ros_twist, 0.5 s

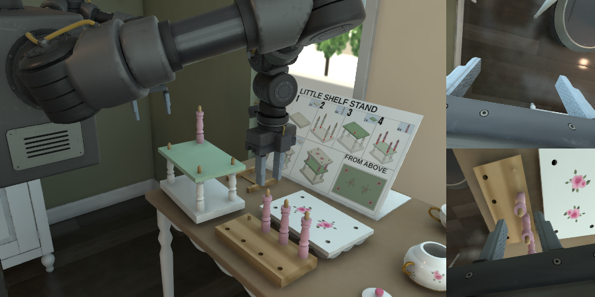R 477 -274 171, 0 0 -100, 100 0 0, 41. L 500 336 162, 0 -20 -98, -100 0 0, 110. Base. Camera -87 -838 567, 56 73 -38, 80 -60 1

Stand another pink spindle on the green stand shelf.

right_twist: {linear: {x: -0.002, y: 0.001, z: -0.129}, angular: {x: 0.00, y: -0.02, z: 0.00}}
right_gripper: {position: 0.041}
left_twist: {linear: {x: 0.000, y: 0.000, z: 0.000}, angular: {x: 0.00, y: 0.00, z: 0.00}}
left_gripper: {position: 0.110}
cmd_vel: {linear: {x: 0.000, y: 0.000}, angular: {z: 0.000}}
